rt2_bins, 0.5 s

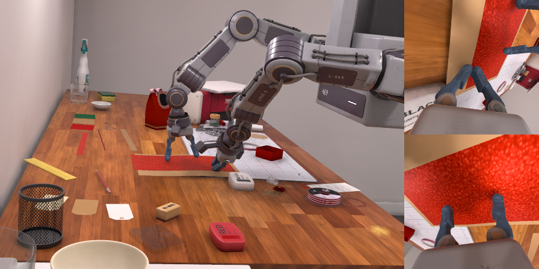R 428 -251 27, -18 0 -98, 98 1 -18, 72. L 341 -156 29, 13 -60 -79, -3 -80 61, 0. Base. Camera 681 1204 439, -20 -95 -23, -98 18 10

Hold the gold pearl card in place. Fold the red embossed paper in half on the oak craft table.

0 128 128 128 128 128 128 0 128 128 125 128 128 128 255 128 128 128
